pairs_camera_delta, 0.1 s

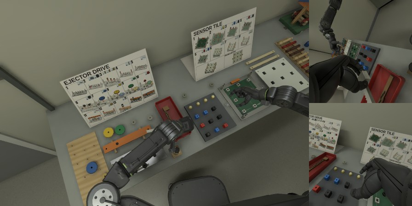R 390 -14 859, -47 52 71, -37 -85 38, 31, tips 13 10 105, 12 70 105, 5 37 62, -8 34 55, -18 33 50. L 133 109 830, -8 5 100, -98 19 -9, 20, tips 13 -23 104, 20 -55 105, 5 -55 105, -9 -36 47, -18 -35 43. Base. Camera 940, 0 -41 -91

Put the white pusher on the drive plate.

R: position x=+0 y=+0 z=+0 rotation rx=+0.0 ry=+0.0 rz=+0.0 grip=+1 thumb thumb_x=+0 thumb_y=+0 thumb_z=+0 index index_x=+0 index_y=+0 index_z=+0 middle middle_x=+0 middle_y=+0 middle_z=-1 ring ring_x=+0 ring_y=+0 ring_z=+0 little little_x=+0 little_y=+0 little_z=+0 | L: position x=+0 y=+0 z=+0 rotation rx=+0.0 ry=-0.1 rz=+0.0 grip=-15 thumb thumb_x=+1 thumb_y=-16 thumb_z=-5 index index_x=-1 index_y=+8 index_z=-2 middle middle_x=-1 middle_y=+8 middle_z=-3 ring ring_x=+0 ring_y=+0 ring_z=+0 little little_x=+0 little_y=+0 little_z=+0 | base forward=-11 left=+5 turn_left=+6.1
